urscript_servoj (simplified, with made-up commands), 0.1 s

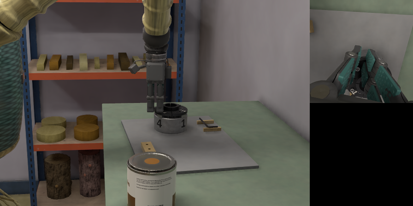R joints 128 11 47 115 118 49 93, 598 61 95, 0 0 -100, 25 97 0, 13. Torso joints 776. Base. Camera 300 -1291 517, 21 94 -29, 98 -21 2
servoj([2.2315, 0.1980, 0.8282, 2.0114, 2.0563, 0.8541, 1.6239])
rq_move(225)
set_torso([0.776])
set_base([0.000, 0.000, 0.0000])

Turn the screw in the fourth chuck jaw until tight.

servoj([2.2027, 0.2312, 0.8574, 2.0162, 2.0130, 0.8893, 1.4015])
set_base([0.000, 0.000, 0.0001])
